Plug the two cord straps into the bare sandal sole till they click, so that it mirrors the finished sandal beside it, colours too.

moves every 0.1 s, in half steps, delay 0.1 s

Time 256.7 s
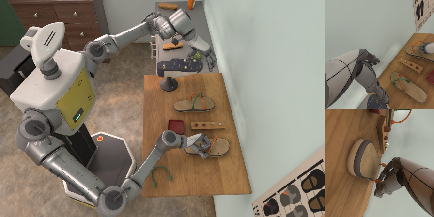C555 R553752362572548450557500582000t518540622i519563623m507547569r489545561e448722299 L540689447500600500405500532104t509510633i525388635m506387635r489387631e485686524

R494490505500510500500t502524489m500501499r499502499
R492496505500512500500t502524489
R492496505500512500500t502524489
R492496505500512500500t502524489
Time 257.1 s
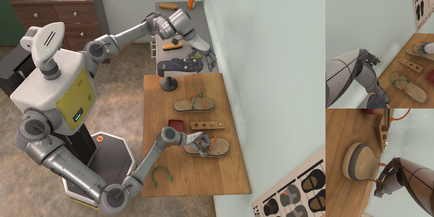C555 R552750363568548445563500578000t518540622i519563623m507548568r489547560e449722301 L540689447500600500405500532104t509510633i525388635m506387635r489387631e485686524

R493496507500512500500t503524489e514500521
R493498507500514500500t503524489
R492498505500514500500t503524489
R492498505500512500500t503524489
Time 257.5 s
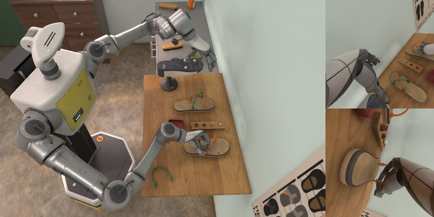C555 R551750364563548439570500572000t518540622i519563623m507548568r488547560e452723305 L540689447500600500405500532104t509510633i525388635m506387635r489387631e485686524

R492498503498510500500t503524489
R494498503498508500500t503524489
R496498502500506500500t503524489
Rt503524489
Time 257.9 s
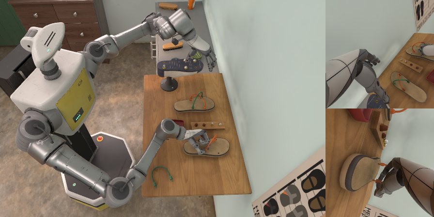C555 R550750365559548435574500567000t518540622i519563623m507548568r488547560e453724308 L540689447500600500405500532104t509510633i525388635m506387635r489387631e485686524

Rt503524489
Rt503524489
Rt503524489
Rt503524489
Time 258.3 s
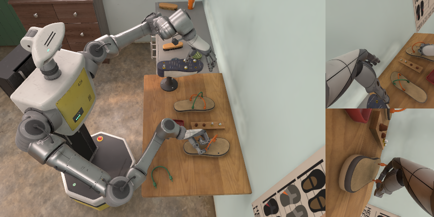C555 R550750365558548434575500566000t518540622i519563623m507548568r488547560e453724309 L540689447500600500405500532104t509510633i525388635m506387635r489387631e485686524

Rt503524489
R498500498502500500500t503524489
R498502496504500498500t503524489
R498504496t503524489
R498504498t503524489
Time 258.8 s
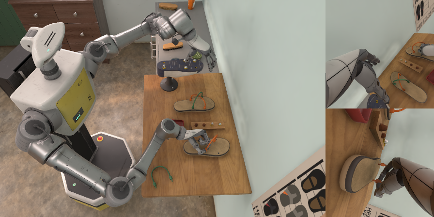C555 R550751365558549435575499566000t518540622i519563623m507548568r488547560e453725309 L540689447500600500405500532104t509510633i525388635m506387635r489387631e485686524

R498506500t503524489
R498506500t503524489
R498506498t503524489
R498504498t503524489
